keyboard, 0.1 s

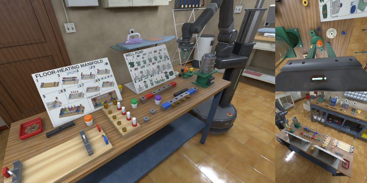R 378 349 1090, 0 100 -1, -57 1 82, 35. Base. Camera 1297, -2 52 85, 100 4 0

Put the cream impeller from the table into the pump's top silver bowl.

> a8 f20 w10
